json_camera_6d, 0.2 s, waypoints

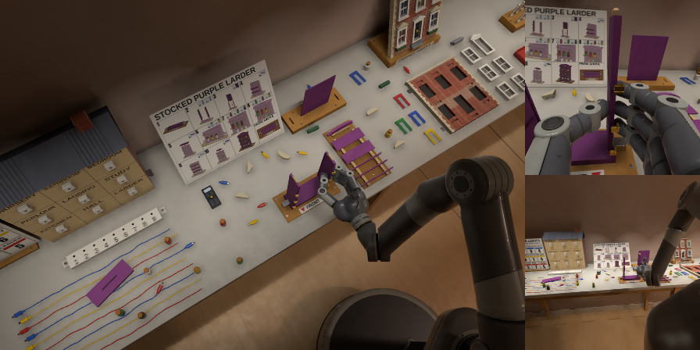R 220 4 1278, -43 -75 50, 90 -40 18, 1, tips 0 -15 175, 30 9 177, 0 9 178, -30 10 178. Base. Camera 1300, 0 -39 -92
{"arm": {"position": [0.220, 0.004, 1.278], "rotation": [-0.071, -0.527, -0.847, 0.898, -0.404, 0.176], "gripper": 0.001, "thumb": [0.000, -0.015, 0.175], "index": [0.030, 0.009, 0.177], "middle": [0.000, 0.009, 0.178], "ring": [-0.030, 0.010, 0.178]}, "base": [0.000, 0.000, 0.000]}

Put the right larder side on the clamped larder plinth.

{"arm": {"position": [0.220, 0.006, 1.283], "rotation": [-0.070, -0.528, -0.847, 0.902, -0.396, 0.173], "gripper": 0.000, "thumb": [0.000, 0.012, 0.160], "index": [0.030, -0.004, 0.171], "middle": [0.000, -0.006, 0.171], "ring": [-0.030, -0.005, 0.171]}, "base": [0.000, 0.000, 0.000]}
